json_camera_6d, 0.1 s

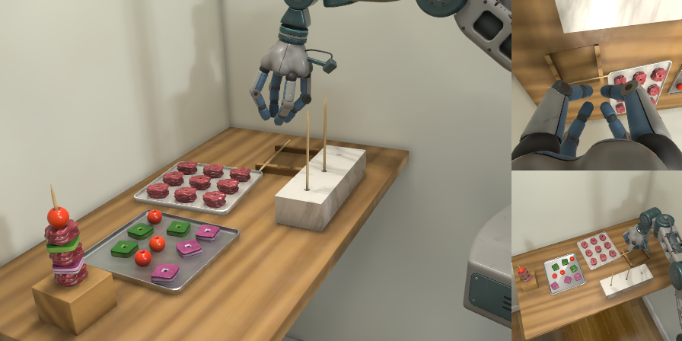R 46 -124 1210, -18 90 41, -96 -7 -26, 26, tips 0 -22 158, 22 0 157, 0 22 157, -22 0 157. Base. Camera 507, -5 -91 -40
{"arm": {"position": [0.046, -0.124, 1.210], "rotation": [0.205, 0.436, -0.876, -0.963, -0.072, -0.261], "gripper": 0.026, "thumb": [0.000, -0.022, 0.158], "index": [0.022, 0.000, 0.157], "middle": [0.000, 0.022, 0.157], "ring": [-0.022, 0.000, 0.157]}, "base": [0.000, 0.000, 0.000]}

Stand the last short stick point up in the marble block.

{"arm": {"position": [0.030, -0.116, 1.230], "rotation": [0.311, 0.400, -0.862, -0.949, 0.083, -0.303], "gripper": 0.026, "thumb": [0.000, -0.023, 0.158], "index": [0.022, 0.000, 0.157], "middle": [0.000, 0.022, 0.157], "ring": [-0.022, 0.000, 0.157]}, "base": [0.000, 0.000, 0.000]}
